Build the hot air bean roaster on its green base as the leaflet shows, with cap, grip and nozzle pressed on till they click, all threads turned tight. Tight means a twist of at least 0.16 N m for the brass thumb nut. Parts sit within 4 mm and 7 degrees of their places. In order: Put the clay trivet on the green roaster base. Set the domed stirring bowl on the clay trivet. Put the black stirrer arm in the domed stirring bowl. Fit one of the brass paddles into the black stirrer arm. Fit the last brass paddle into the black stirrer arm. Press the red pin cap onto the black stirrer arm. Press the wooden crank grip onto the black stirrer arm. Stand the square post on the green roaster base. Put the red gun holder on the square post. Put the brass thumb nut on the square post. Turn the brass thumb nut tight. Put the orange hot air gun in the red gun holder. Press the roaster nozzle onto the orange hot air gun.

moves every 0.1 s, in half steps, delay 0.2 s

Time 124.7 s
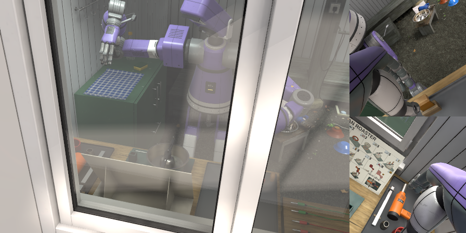C530 R438649628500600500478500402096t515488623i521606624m504606625r487607622e432661693 L593738579499600500478500402029t515475625i521431625m504431625r488431622e644677593

L500512500
L500522500
L498530499
L497532501501500498500
L500528500
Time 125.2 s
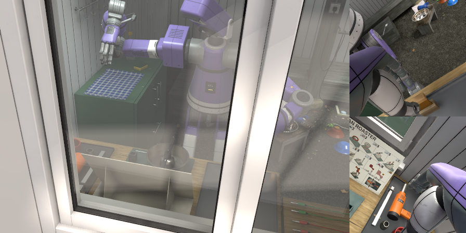C530 R438649628500600500478500402096t515488623i521606624m504606625r487607622e432661693 L593743579500600500478500402029t515475625i521431625m504431625r488431622e643679593

L500518500
L500510500
R500500500
L500502500
Lt500496500i500503500m500503500r500503500
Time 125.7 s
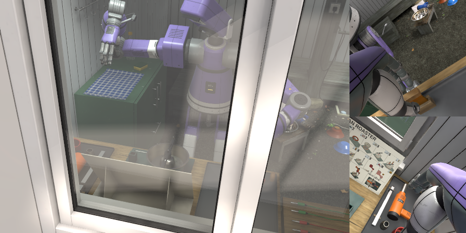C530 R438649628500600500478500402096t515488623i521606624m504606625r487607622e432661693 L593747579501600500478500402029t515475625i521431625m504431625r488431622e642681593

Lt500494500i500505500m500505500r500505500
Lt500494500i500505500m500505500r500505500
Lt500495500i500505500m500506500r500506500
Lt500495500i500505500m500506500r500506500
Lt499495500i500505500m500506500r500506500
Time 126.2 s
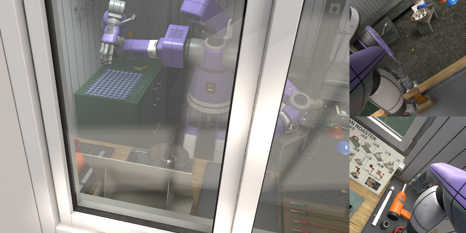C530 R438649628500600500478500402096t515488623i521606624m504606625r487607622e432661693 L593747579501600500478500402017t516469625i521437625m504437626r488437622e642681593

Lt499495500i500505500m500506500r500506500
Lt499500500i500506500m500501500r500506500
Lt500497499i500501499m500502499
Lt501491497i500502498
Lt501486496i500504498m500503498
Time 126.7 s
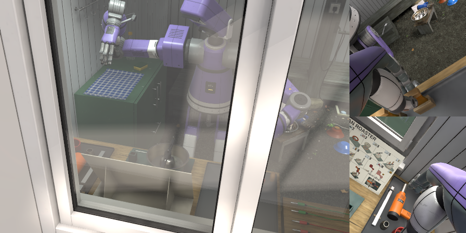C530 R438649628500600500478500402096t515488623i521606624m504606625r487607622e432661693 L593747579501600500478500402010t515467625i521442626m504442626r488446622e642681593

Lt501486496i500506498m500504498
Lt501488496i499507498
L500496500t501489496m500505498
L500492500
L500482500
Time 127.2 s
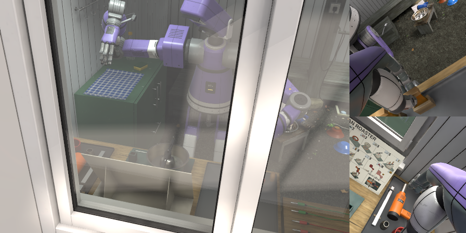C530 R438649627500600500478500402096t515488623i521606624m504606625r487607622e432661693 L593747579501600500478500403008t515464624i521441625m504441626r488447622e642681593

L500476500
L500470500
L500466500
L500464500
L500466500e506472494
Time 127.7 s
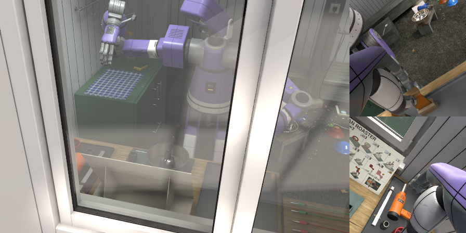C530 R438649628500600500478500402096t515488623i521606624m504606625r487607622e432661693 L593740579501600500478500402008t515464624i521441625m503441626r488447622e643678593

L500468500500500500500e505468492
L500470500e506474494
L502480501e504486498
L500486500
L500494500
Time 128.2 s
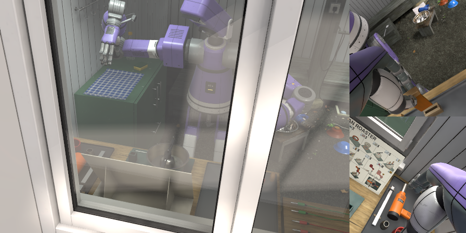C530 R438649628500600500478500402096t515488623i521606624m504606625r487607622e432661693 L593733579501600500478500402007t515464624i521441625m503441626r488447622e645672591

hold
hold
L487496494500494500500
L475494486500488500500
L456490476500478500500
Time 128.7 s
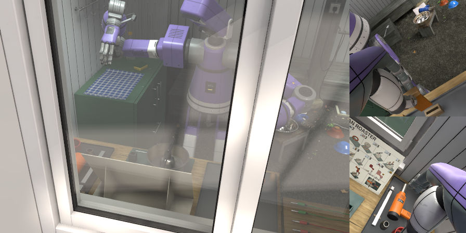C530 R438649627500600500478500402096t515488623i521606624m504606625r487607622e432661693 L593732579501600500478500402007t515464624i521441625m503441626r488447622e645672591

L441488466500470500500
L431486460500464500500
L425488458502460501500
L422488459501460503500t500490497m501505498
L421488463499462502500e449498479
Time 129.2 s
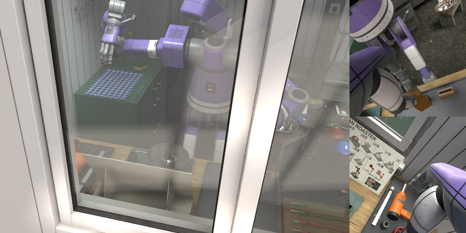C530 R438649627500600500478500402096t515488623i521606624m504606625r487607622e432661693 L578729571501600501504500400007t515464624i521441625m503441626r488447622e636673586

L417488466499460502500e449496479
L417490470500460500500e450498482
L418492476500462500500e452502486
L416490479499462502500e454500490
L414490485499460502500e457500493
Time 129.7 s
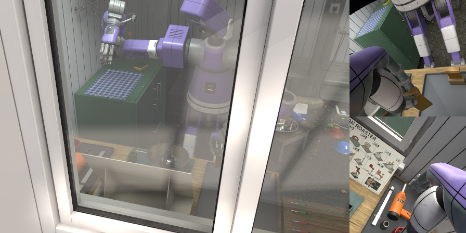C530 R438649627500600500478500402096t515488623i521606624m504606625r487607622e432661693 L555726562500600502542501409008t515464624i521441625m504442626r488447622e619673580

L413490491501460503500e461500494
L412492500501460503500
L413492506499462502500
L414490511499462502500
L416492520499462502500
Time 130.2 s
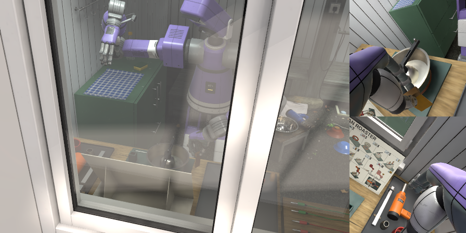C530 R438649627500600500478500402096t515488623i521606624m504606625r487607622e432661693 L531723560499600502572502430008t515464624i521441625m504442626r488447622e608674578

L417496525499460502500
L417496529501460503500e472496499
L420498532501462503500
L429498528499466502500
L447502523500474500500
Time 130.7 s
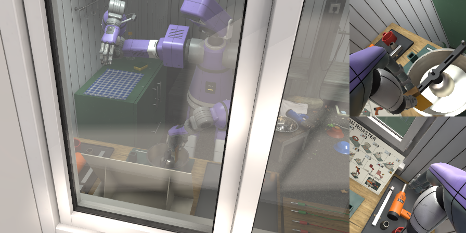C530 R438649628500600500478500402096t515488623i521606624m504606625r487607622e432661693 L509722566498600502592503460008t515464624i521441625m504442626r488447622e600673578

L465500513499484502500
L483500508499492502500
hold
L500500500
hold
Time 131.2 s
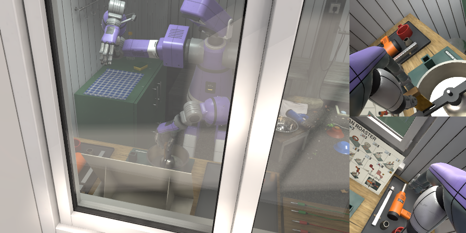C530 R438649628500600500478500402096t515488623i521606624m504606625r487607622e432661693 L500722570497600501596503474008t515464624i521441625m504442626r488447622e596673578

hold
L500502500
L500506500502498501500
L502508501
L503510499
L500512500
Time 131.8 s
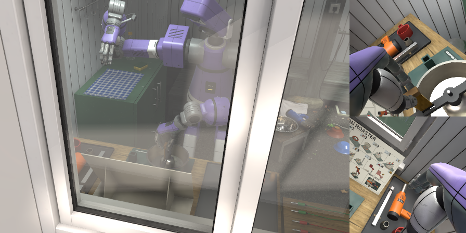C530 R438649627500600500478500402096t515488623i521606624m504606625r487607622e432661693 L500723570497600502597504474008t515464624i521441625m504442626r488447622e596674579

L500512500
L500510500
L500508500
L500506500
L500504500
